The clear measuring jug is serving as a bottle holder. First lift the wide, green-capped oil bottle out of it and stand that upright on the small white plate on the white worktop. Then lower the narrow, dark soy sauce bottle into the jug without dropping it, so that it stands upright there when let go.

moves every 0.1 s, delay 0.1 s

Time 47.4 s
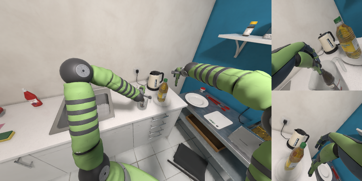C538 R582598410508594532518467593078t515495644i523588643m506587644e580539273 L517641414508589545482545413022t514475648i522438644m506438645e446540327

hold
L500500499t502478499i498517494m500510496
L500499499t501495500i500504499m500503499
L500498499t500501500i500499500m500499500
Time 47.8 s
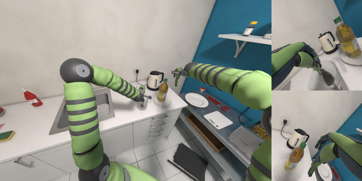C538 R582598410508594532518467593078t515495644i523588643m506587644e580540273 L517641414508589545482545413022t514475648i523438644m506438645e446540327

L500497499t500501500i499498500m500498500
L500492499t500501500i499498500m500498500
L500484499t500502500i499498499m500498499
L500470498t500507500i500494499m500494499
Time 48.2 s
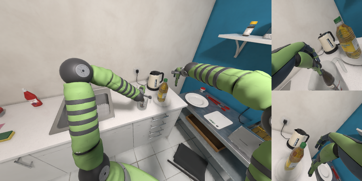C538 R582598410508594532518467593078t515495644i523588643m506587644e580540273 L517641414508589544482545412028t514478648i522435645m506435645e446539326

L499456496t500516499i500488499m500489499
L498446489t501517498i501489499
L495442480t501510498i501494499
L493449469i501499500
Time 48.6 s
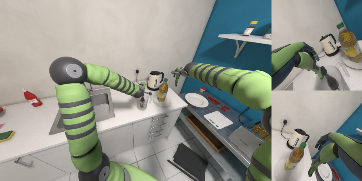C538 R582598410508594532518467593078t515495644i523588643m506587644e580539273 L516630413508589544482545413051t514491647i522425644m506425644e443536319

L491461461
L491476464
L493487472
L496495483
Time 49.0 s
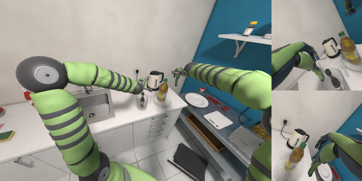C538 R582598410508594532518467593078t515495644i523588643m506587644e580540273 L514616404508589545482545413055t515494646i523424644m506424644e437531306

L498498491
hold
hold
hold
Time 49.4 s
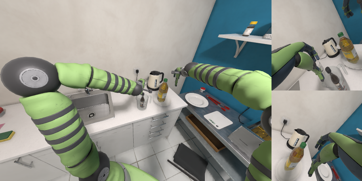C538 R582598410508594532518467593078t515495644i523588643m506587644e580540273 L513615400508589545482545413055t515494646i523424644m506424644e435531302

hold
hold
hold
hold
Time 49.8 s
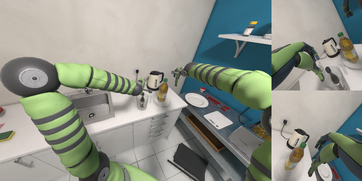C538 R582598410508594532518467593078t515495644i523588643m506587644e580540273 L513615400508589544482545413055t515494646i523424644m506424644e435531302

hold
hold
hold
hold
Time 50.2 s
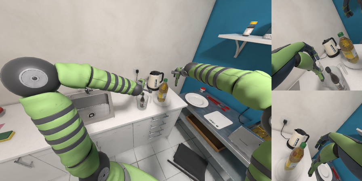C538 R582598410508594532518467593078t515495644i523588643m506587644e580540273 L513615400508589544482545413055t515494646i523424644m506424644e435531302

hold
hold
hold
hold
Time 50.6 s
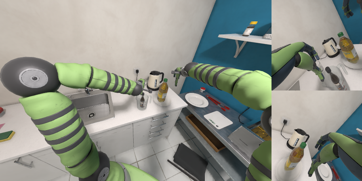C538 R582598410508594532518467593078t515495644i523588643m506587644e580540273 L513615400508589544482545413055t515494646i523424644m506424644e435531302

done
